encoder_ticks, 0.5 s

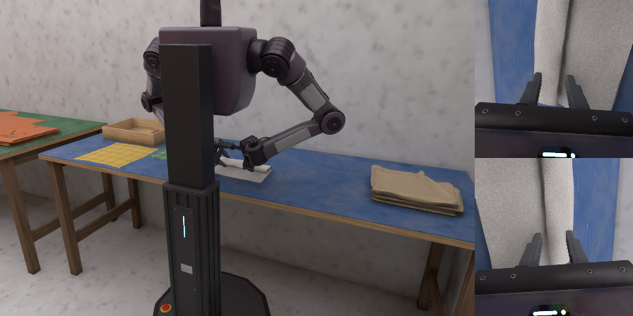R joints 36 35 -130 116 79 -53 -46, 295 -65 47, 70 20 -68, 69 0 72, 36. L joints 38 36 -131 116 78 -53 -44, 297 70 48, 70 -21 -68, -69 0 -72, 36. Torso joints 820. Base. Camera -960 -540 576, 86 38 -35, 40 -92 0
2460,2448,574,3363,2946,1445,1526,36,2482,2457,552,3369,2937,1446,1549,36,820,0,0,2048

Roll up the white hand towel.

2460,2449,573,3362,2944,1445,1529,36,2480,2458,556,3368,2934,1447,1549,36,870,0,0,2048
